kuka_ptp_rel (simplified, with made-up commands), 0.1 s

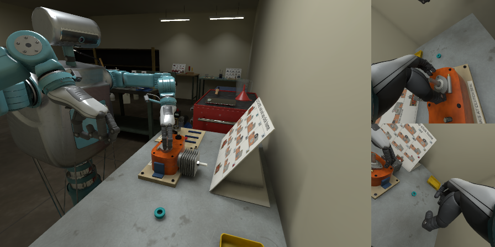R joints 95 69 -57 125 -106 92 -128, 475 -297 234, 0 0 -100, 100 -1 0, 28, tips 16 17 107, 16 76 108, 6 44 75. L joints 100 16 -87 85 85 -56 8, 547 -49 128, 0 -1 -100, -48 88 0, 66, tips 15 -6 125, 24 -88 125, 6 -87 125. Torso joints 250. Base. Camera 777 -576 430, -26 89 -37, 96 29 3

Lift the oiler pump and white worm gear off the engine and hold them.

R: PTP_REL {A1 0.01, A2 -0.04, A3 -0.01, A4 -0.06, A5 -0.01, A6 0.01, A7 -0.02}
R: GRIP(27.4)
L: PTP_REL {A1 -0.55, A2 -0.05, A3 -0.24, A4 -0.13, A5 -0.45, A6 0.45, A7 -0.05}
L: GRIP(66.6)
